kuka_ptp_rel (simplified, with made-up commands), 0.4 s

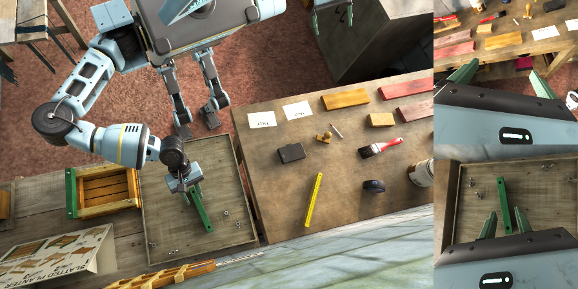R joints 135 51 -111 113 -124 61 74, 605 -245 91, 61 1 -80, 1 -100 -1, 38. L joints -6 29 91 137 97 -88 133, 255 520 183, 81 -11 -58, -39 -84 -39, 110. Torso joints 313. Base. Camera 730 -250 964, -28 17 -94, 44 90 3

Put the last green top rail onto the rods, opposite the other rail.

R: PTP_REL {A1 -3.54, A2 -1.56, A3 -0.09, A4 -1.60, A5 -7.66, A6 -1.48, A7 4.49}
